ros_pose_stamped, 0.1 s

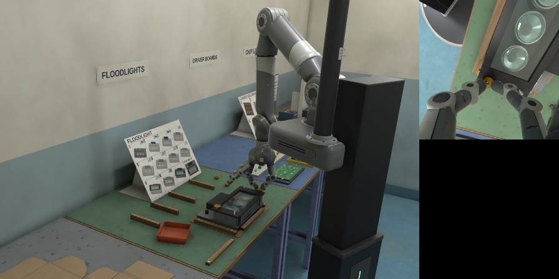R 382 -45 112, 0 0 -100, 74 67 0, 7, tips 0 -17 175, 30 125 157, 0 14 178, -30 125 157. Base. Camera -789 1114 830, 76 -57 -31, -59 -81 4
pose: {position: {x: 0.3817, y: -0.0445, z: 0.1116}, orientation: {x: 0.406, y: 0.914, z: -0.001, w: 0.001}}
gripper: {position: 0.0073}
thumb: {thumb_x: 0.0000, thumb_y: -0.0171, thumb_z: 0.1754}
index: {index_x: 0.0303, index_y: 0.1248, index_z: 0.1568}
middle: {middle_x: 0.0000, middle_y: 0.0135, middle_z: 0.1781}
ring: {ring_x: -0.0303, ring_y: 0.1248, ring_z: 0.1569}
base: {forward: 0.0000, left: 0.0000, turn_left: 0.000}

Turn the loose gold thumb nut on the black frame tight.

pose: {position: {x: 0.3825, y: -0.0441, z: 0.1105}, orientation: {x: 0.311, y: 0.950, z: -0.001, w: 0.000}}
gripper: {position: 0.0000}
thumb: {thumb_x: 0.0000, thumb_y: -0.0131, thumb_z: 0.1754}
index: {index_x: 0.0303, index_y: 0.1251, index_z: 0.1566}
middle: {middle_x: 0.0000, middle_y: 0.0084, middle_z: 0.1781}
ring: {ring_x: -0.0303, ring_y: 0.1250, ring_z: 0.1570}
base: {forward: -0.0001, left: 0.0000, turn_left: 0.000}
